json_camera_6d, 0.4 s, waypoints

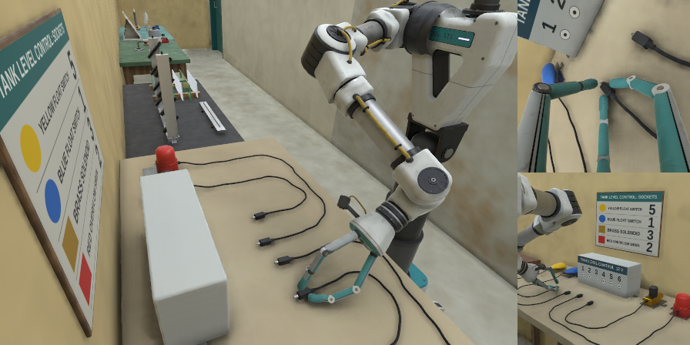R 95 229 606, -76 65 1, 50 58 65, 22, tips 0 -18 200, 15 9 199, -15 9 199. Base. Camera 535, 3 -85 -53
{"arm": {"position": [0.095, 0.229, 0.606], "rotation": [-0.414, -0.495, 0.764, 0.498, 0.580, 0.645], "gripper": 0.022, "thumb": [0.000, -0.018, 0.200], "index": [0.015, 0.009, 0.199], "middle": [-0.015, 0.009, 0.199]}, "base": [0.000, 0.000, 0.000]}

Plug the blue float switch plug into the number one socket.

{"arm": {"position": [0.095, 0.240, 0.614], "rotation": [-0.416, -0.493, 0.764, 0.499, 0.579, 0.645], "gripper": 0.008, "thumb": [0.000, -0.008, 0.200], "index": [0.010, 0.006, 0.199], "middle": [-0.010, 0.006, 0.199]}, "base": [0.000, 0.000, 0.000]}
